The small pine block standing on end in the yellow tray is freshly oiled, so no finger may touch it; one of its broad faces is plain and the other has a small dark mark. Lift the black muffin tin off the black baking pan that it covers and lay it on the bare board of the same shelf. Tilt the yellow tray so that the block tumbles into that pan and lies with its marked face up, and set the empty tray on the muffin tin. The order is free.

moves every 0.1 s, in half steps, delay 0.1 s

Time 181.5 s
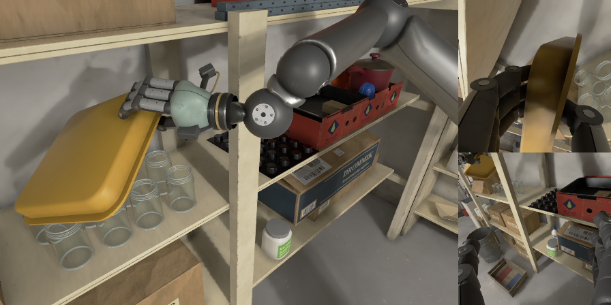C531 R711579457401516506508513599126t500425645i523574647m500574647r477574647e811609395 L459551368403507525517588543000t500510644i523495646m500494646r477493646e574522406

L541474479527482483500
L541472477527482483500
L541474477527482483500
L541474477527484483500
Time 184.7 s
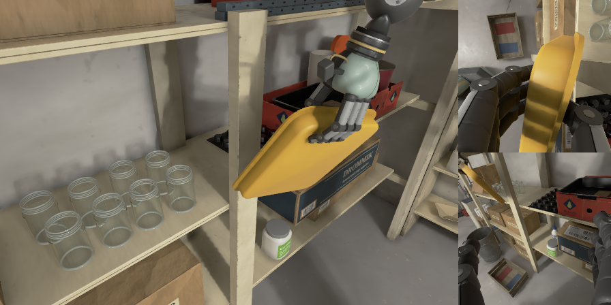C531 R711579457401516506508513599126t500425645i523574647m500574647r477574647e811609395 L542565370470595500445482581000t500510644i523495645m500494646r477492646e630498409

L564524564519498477500e535486477
L564524564515498477500e531488477
L562524562513496476500
L560522562511494476500
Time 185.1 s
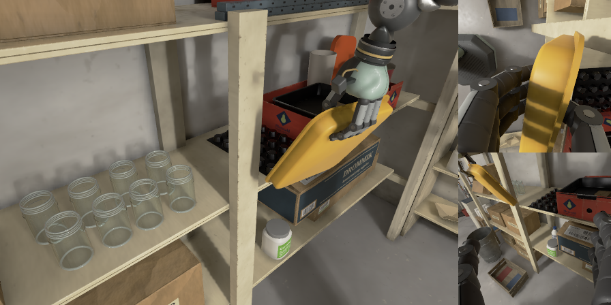C531 R711579457401516506508513599126t500425645i523574647m500574647r477574647e811609395 L557571385486598512440482578000t500510644i523495645m500494646r477492646e638496405

L554520556509496478500
L541516541507498482500
L525510523504498488500
L512504508
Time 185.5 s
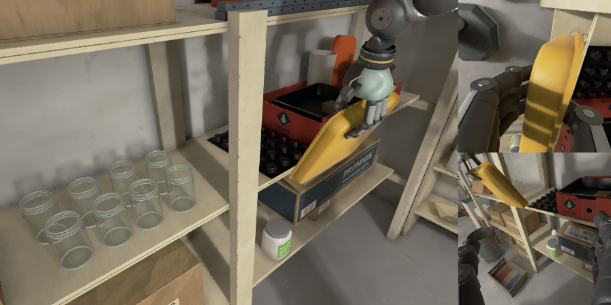C531 R711579457401516506508513599126t500425645i523574647m500574647r477574647e811609395 L567575396499599516435487575000t500510644i523495645m500494646r477492646e641495403

hold
L500498498502500498500m500514494r500517492
hold
hold
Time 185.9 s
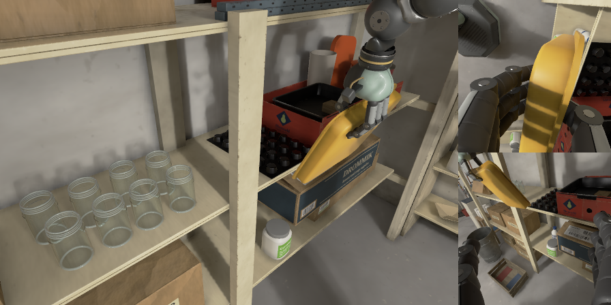C531 R711579457401516506508513599126t500425645i523574647m500574647r477574647e811609395 L569576397501599517434488575000t500510644i523495645m500494646r477492646e641495403

hold
hold
L498498496
L496500496
